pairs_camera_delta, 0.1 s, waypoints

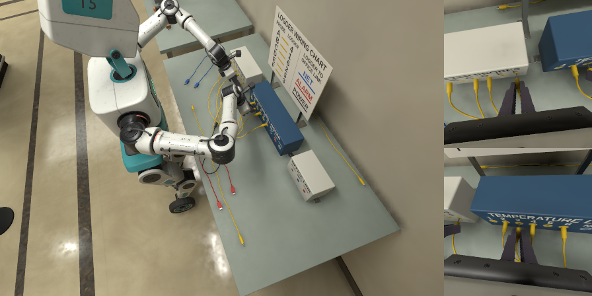R 156 -205 1137, 47 10 88, 34 90 -28, 11. L 89 -363 1226, 43 31 85, 34 82 -46, 11. Base. Camera 973, -7 -47 -88

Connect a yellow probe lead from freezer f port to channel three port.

R: position x=+16 y=-7 z=+0 rotation rx=+0.8 ry=+0.0 rz=+0.0 grip=-11 | L: position x=+17 y=-7 z=+0 rotation rx=+0.1 ry=+0.3 rz=+0.1 grip=-10 | base forward=+0 left=+0 turn_left=+0.0
